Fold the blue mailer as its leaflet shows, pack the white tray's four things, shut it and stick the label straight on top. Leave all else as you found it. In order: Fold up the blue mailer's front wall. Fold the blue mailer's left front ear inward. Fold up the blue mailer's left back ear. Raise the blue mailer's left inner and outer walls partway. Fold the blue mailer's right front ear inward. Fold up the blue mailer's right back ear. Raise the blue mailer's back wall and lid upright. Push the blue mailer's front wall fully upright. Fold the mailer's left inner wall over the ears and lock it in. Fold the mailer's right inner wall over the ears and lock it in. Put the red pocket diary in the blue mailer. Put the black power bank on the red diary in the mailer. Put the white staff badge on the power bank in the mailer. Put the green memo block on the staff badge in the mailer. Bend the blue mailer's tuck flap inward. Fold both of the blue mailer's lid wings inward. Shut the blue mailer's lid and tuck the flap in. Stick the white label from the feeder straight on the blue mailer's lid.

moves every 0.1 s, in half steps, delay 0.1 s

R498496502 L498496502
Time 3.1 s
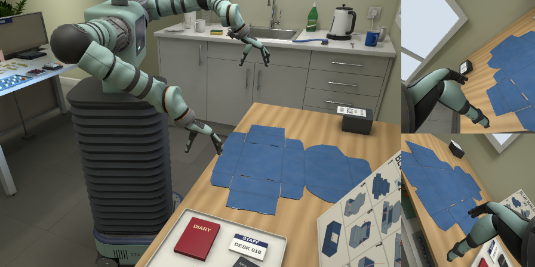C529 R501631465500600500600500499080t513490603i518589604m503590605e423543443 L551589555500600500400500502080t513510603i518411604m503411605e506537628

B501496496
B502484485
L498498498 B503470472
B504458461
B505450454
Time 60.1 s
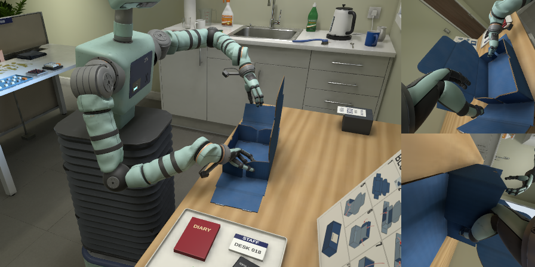C529 R543654474581554478532491594000t513531604i517541605m503544605e433652458 L554623544521596483476522595052t513493605i518428605m504428605e512580639

L540496583507544492500
L538500581507544492500
L535512575506544494500
L530528560504540494500
L515554521502526496500
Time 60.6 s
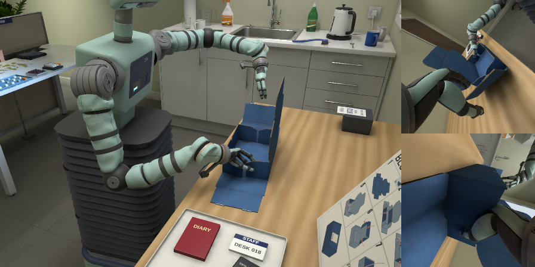C529 R543654474581554478532492594000t513531604i517541605m503544605e433652458 L566626568520596478520518596052t513493605i518428605m504428605e508584644

L499572484502512498500
L489560457500504498500
R498504498 L480534440494502498500
Rt505515495 L477506434490502495500
L475486432488502493500
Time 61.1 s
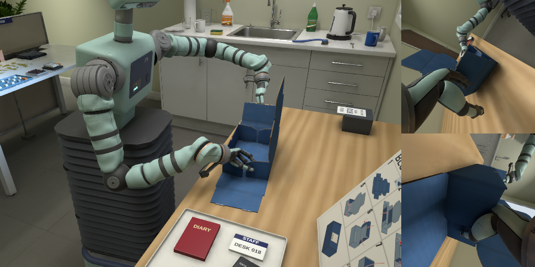C529 R543654474581554477532492594000t513531604i517541605m503544605e433652458 L564639557521594474526521594052t513493605i518428605m504428605e510594638

L475482432488504495500e513508481
L475486432490504497500
L476498438492502499500
L480508444494500500500
L481522451492502501500
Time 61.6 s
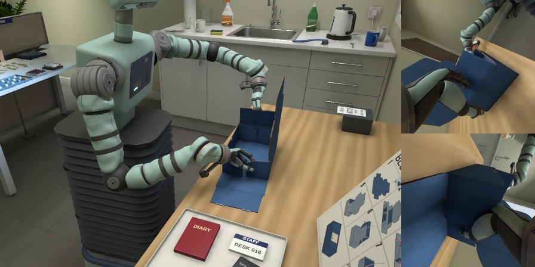C529 R543654474581554477532492594000t513531604i517542605m503544605e433652458 L558638539522591465529528592052t513493605i518429605m504428605e514597633

L483532457492504501500
L485540463502500498500i500495501
L486542467514496497500i501494501
L491526479512496497500i501496500
Li501498500
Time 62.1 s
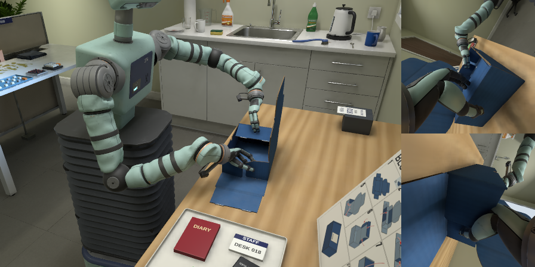C529 R543654474581554477532492594000t513532604i517542605m503544605e433652458 L555646530523592467529526592053t513493605i517426606m504428605e516602627

Li501499500
Li501500500
hold
L500498498496502500500t500495500i500505500m500506500
L504496498490504497500t500490500i500511500m500511500
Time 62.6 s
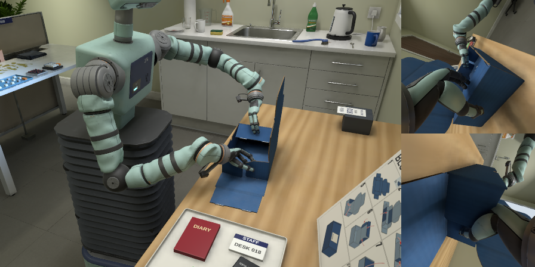C529 R543654474581554477532491594000t513532604i517542605m503544605e433652458 L555647530524591467529526592053t513493605i518426605m504429605e516602626

L506496500486504495500t500489500i500512500m500511500
L508496499486504493500t500501500i499500500m500499500
L508496499486506493500t500498499i499500500m500497499e490522497
L508496499484506493500e490524495
L506504496494500494500i500502500
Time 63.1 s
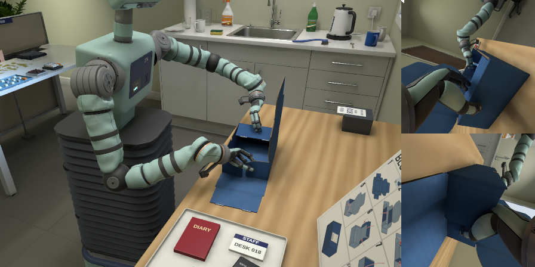C529 R543654474581554477532492594000t513532604i517542605m503544605e433652458 L557646529526586455534535587042t513486605i517430605m504434605e514607627

Rt504515495i499493497 L502518494515492493500t500494499i500506499m500504500
L501524492527488492500t500496500
L499528492531486492500t500496500
L499530492530486494500t500496500i500504500m500503500
L501532492532486494500t501495499m500503500
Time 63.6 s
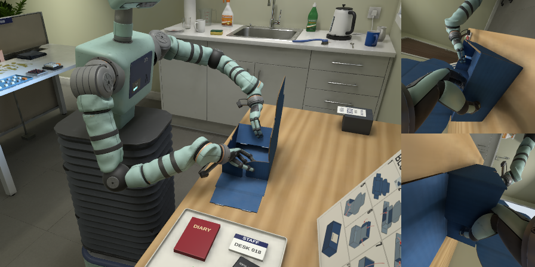C529 R543654474581554477532492594000t513531605i517542605m503544605e432652458 L558652528535590473528518594035t513483604i517435605m504437605e517602625

L500524494527488494500t501494499i500503500m500503500
Lt501492499i500503500m500503500
Lt502491499i500504500m500504500
Lt502490499i500504500
Lt502489498i500505500m500505499
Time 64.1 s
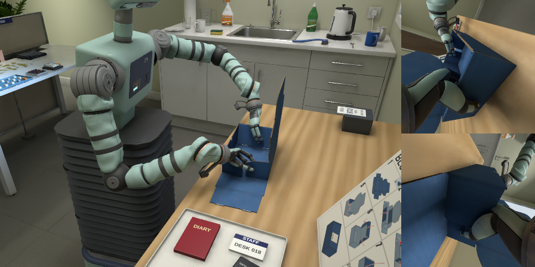C529 R543654474581554477532492594000t513531605i517542605m503544605e433652459 L559656528539591488522503597029t512481604i517439605m504440605e520597620

L498500498500500500500t502487497i500505499m500505499
L498500498t503486497i500506499m500506499
L498500500500500498500t503485497
Lt503484496i500505499m500505498
L496498498500502498500t503484496i500506499m500506498
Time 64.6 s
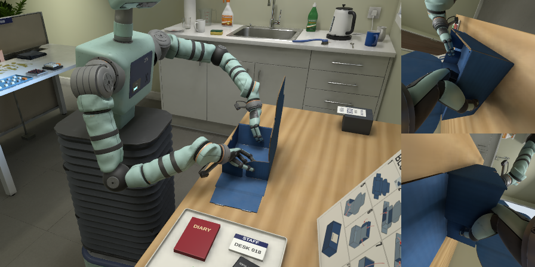C529 R543654474581554477532492594000t513531605i517542605m503544605e432652459 L559656529540591489522502598022t512477604i517442605m503443605e520597620

L498500500t503483495i500507499m500507498
L498500500t504482495
L498500500500500498500t504482494i500509498m500508497
L498502502t504481494
L498502502500500498500t504480493i500510497m501509497
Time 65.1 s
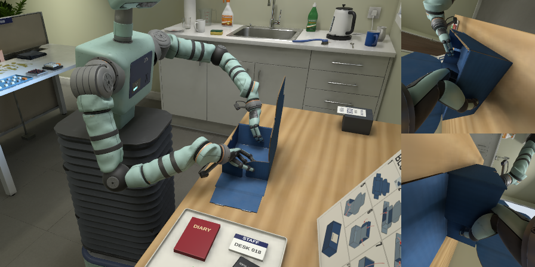C529 R543654474581554477532492594000t513531605i517542605m503544605e432652459 L559656529542590489523501597021t512476604i517442605m503443605e520597621

L498502502t504479493i500512497m501511497
L500502504502502498500t504478492i500512497
Lt504477491i500513496m500511496
L500504504
Rt504515494i500494497 L500504506500500498500t504476490i499515495m500513495
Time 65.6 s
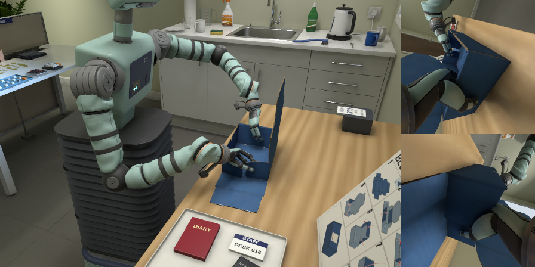C529 R543654474581554477532491594000t513531605i517542605m503544605e432652459 L559656530543590490524500597019t513475604i518443605m503443605e520597621

L499504508
L499504508500502500500t505475489i499516495
L502504506494504502500
L502504506488506503500t505474488i500518494m501514494
L502502506486506503500t505473488m501515494
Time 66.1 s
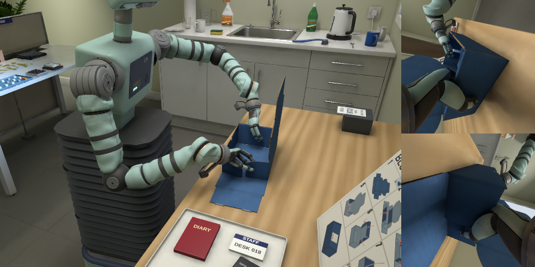C529 R543654474581554477532491594000t513532604i517542605m503544605e433652459 L559657530543589484527505596017t512473603i516443605m502443605e519598623

Le498504504
L498502502502500500500t505473487i501519493m502516494
L496500498508496499500t505473486i501518493m502515493
L496498494508494499500
L496498496506496498500t505474486i498514494m500513494
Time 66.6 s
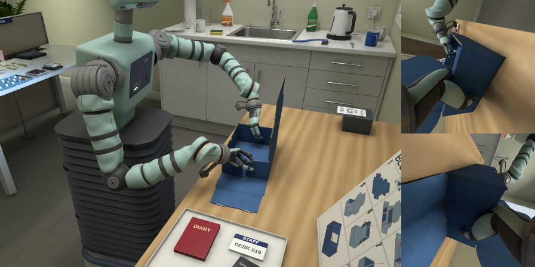C529 R543654474581554477532492594000t513532604i517542605m503544605e432652458 L559657531543589485527504596004t514467601i519451603m504450604e519597623

hold
hold
hold
hold
L498508496496502502500t505479490i502510497m501510495
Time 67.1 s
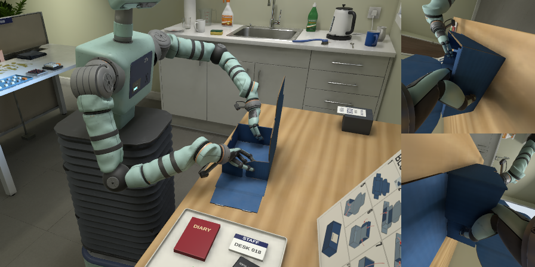C529 R543654474581554477532492594000t513532604i517542605m503544605e432652458 L559657531544589487526502597004t513467602i515451603m503450604e520596623

L500518498492504503500t504483493i502506498m501509496
L500524498t504486495i502504499m500507497
L498532498496500502500t502488496i501506498m500504499
L498530498t502489496i500504498
L500534498t503489496i500503499m500502500
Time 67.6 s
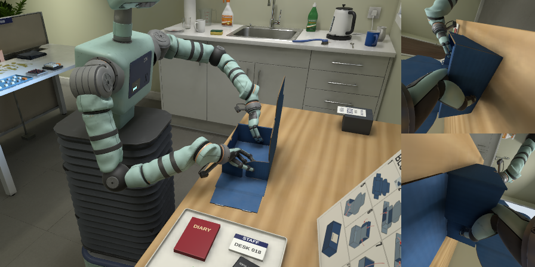C529 R543654474581554477532492594000t513532604i517542605m503544605e433652458 L559659531542589482527507596005t511469603i518452603m504451604e519598623

L500534500500502500500t503490497i500502500
Li500501500
Lt504490497
Lt504490497
Rt503512495i500496498m500499499 L502528500t503493498m500501500
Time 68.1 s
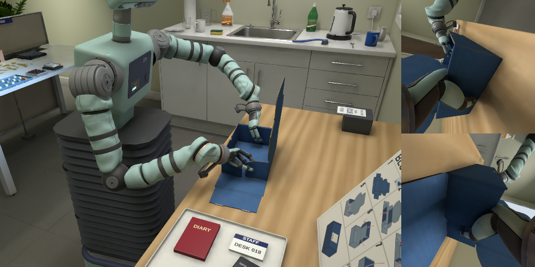C529 R542654474581554477532491594000t513532604i517542605m503544605e433652458 L559660531540590483527506596005t510470603i517452603m503451604e519599622

Rt501504499i500499500m500499500 L502524500t501498499i500501500
Rt500499500i500501500m500501500 L502518500t500501500i500499500m500499500
Rt500499500i500501500 L504512502t500501500i500498500m500498500
Rt500498500i500502501m500502500 L504506502t500501500i500497500m500497500
Rt501498500i500504501m500503500 L502502502t500502500i500497500m500497500
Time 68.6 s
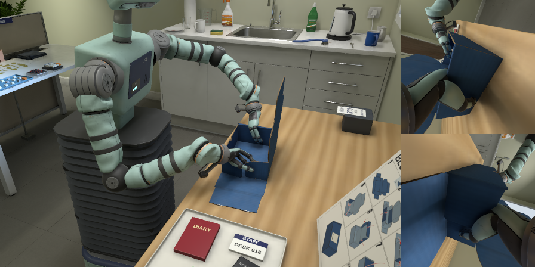C529 R542654474581554477532491594001t512529605i517541605m503545605e433652458 L559660531540590483527506596009t509472603i517451603m503450604e519599622

Rt501496500i500509501m500506500 L500494502t501506500i500493501m500493500
Rt501489499i500517500m500511500 L492474505t502512501i500487502m500488501
Rt500487500i500519501m500514501 L481454509t502514501i500485502m500486501
Rt500491500i500516499 L473442510t502510501i500490501e498460524
R500502500t500497500i501507499 L471442510i500495500
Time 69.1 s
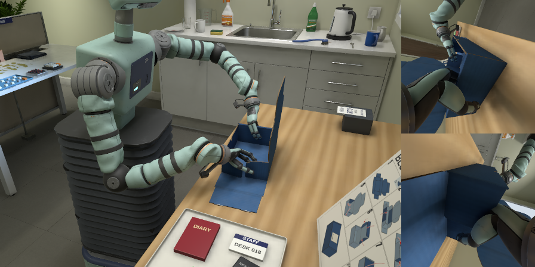C529 R543654474581554477532492594031t513516604i517560607m503560605e432652458 L556651533542589482528506596038t511486604i517435605m503435605e518593627

L473444508
Rm500501500 L477448508t501501500
L486468505
hold
hold
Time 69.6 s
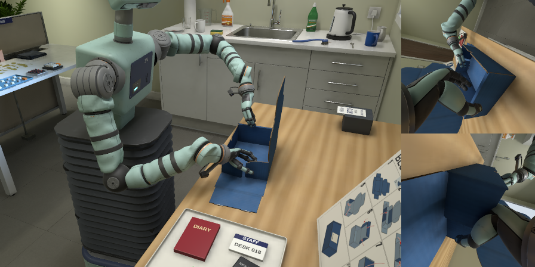C529 R543654474581554477532492594033t513516604i518562606m503562605e433652458 L551641534542589482528507596042t513488604i517433605m503433605e517586631

hold
R498474500505502512500t500495500i500505500m500505500 L497496486503496510500
R498446500508506527500t500489500i500511500m500511500 L498492472507492521500
R498436498510508533500t500485500i500516500m500516500 L498490466508490523500
R495440492510508533500t500482500i500517500m500517500 L496490466508490523500
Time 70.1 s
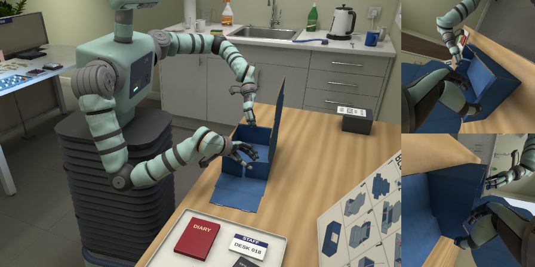C529 R542645474570568478537492593052t513507605i518572606m503572606e441649455 L551640530532594487522506597042t513488604i517433605m503433605e521585625

R486452475508510533500t500482498i500517498m500518499e550468468 L496490468506490523500
R475466458508510533500t500482495i500516495m500518496e533468460 L496490468506490523500
R466482441508512533500t500483493i500517492m501517493e514468449 L498492468508490523500
R459496427506514532500t499487493i500513492m501513493e500470442 L498496468508490523500
R458500421506514532500t498493495i500508495e494468439 L498506468506490523500
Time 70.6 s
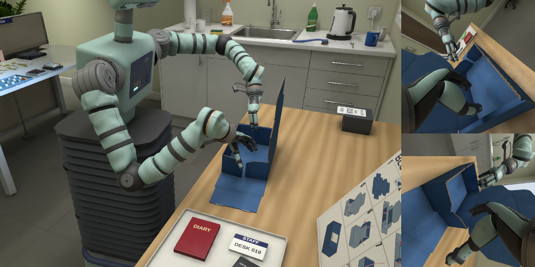C529 R536638463547585477547498588080t513482600i518596600m503597601e448643446 L550639522513599496513503599042t513488604i517433605m503433605e525583615

R458500421506514534500t500497498m500503498e490462437 L500520470507490521500
R457500423504514534500e488458437 L501540482505494512500
R457500423504514532500e486458441 L502558494
R457506423504512530500e481462451 L502564498500498500500
R459516425504510526500e479468460 L500562500
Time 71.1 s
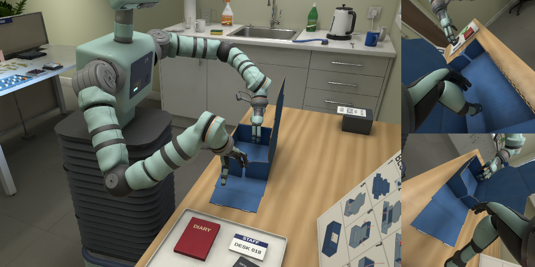C529 R523640441515596477556511582080t513478597i518601597m504602598e444632429 L551650516500600501507499600042t513488604i517433605m503433605e527588605

R463534429503508518500e475488480 L500548502
R469550436501506512500e474508498 L500534502
R470560442e475518510 L498526502
R474560448e479524515 L498522502
R484536471 L498510502
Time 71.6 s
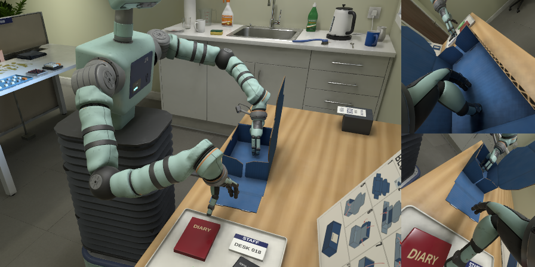C529 R513654421501598479559516579080t513478597i518601597m504602598e435632425 L551661516500600500506500600042t513488604i517434605m503434605e525596603

R496510494 Li500499500
Li501498501m500499501
Lm500498501
Lt500501501
hold
